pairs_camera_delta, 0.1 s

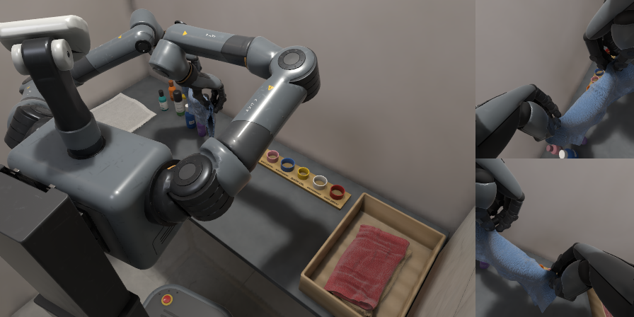R -86 -158 1060, 5 70 71, 85 -40 34, 0, tips 17 44 121, 25 60 125, 6 61 125, -13 54 121. L -161 -261 1166, 3 70 71, -93 27 -23, 0, tips 18 -46 121, 25 -61 125, 6 -60 124, -13 -54 121. Base. Camera 933, -4 -69 -72

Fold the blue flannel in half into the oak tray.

R: position x=+0 y=+0 z=-1 rotation rx=+0.1 ry=+0.0 rz=+0.0 grip=-1 thumb thumb_x=+6 thumb_y=+32 thumb_z=-19 index index_x=-2 index_y=-24 index_z=-11 middle middle_x=+0 middle_y=-13 middle_z=-6 ring ring_x=+0 ring_y=+0 ring_z=+0 | L: position x=+1 y=+0 z=+0 thumb thumb_x=+5 thumb_y=-31 thumb_z=-19 index index_x=-2 index_y=+25 index_z=-11 middle middle_x=+0 middle_y=+13 middle_z=-6 ring ring_x=+0 ring_y=+0 ring_z=+0 | base forward=+0 left=+0 turn_left=-6.5
